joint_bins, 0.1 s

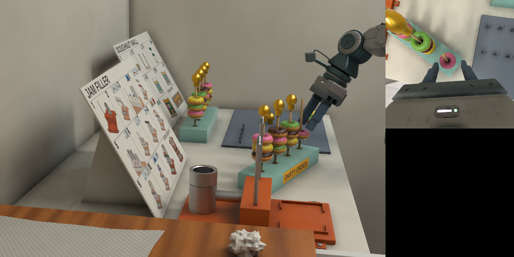R joints -85 63 -92 136 98 56 118, 489 114 107, 50 3 -86, 2 -100 -2, 56. Torso joints 521. Base. Camera 923 1522 485, -9 -96 -27, -100 9 2

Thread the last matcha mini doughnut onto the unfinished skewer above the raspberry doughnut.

135 125 123 131 126 132 114 129 129 128 128 128
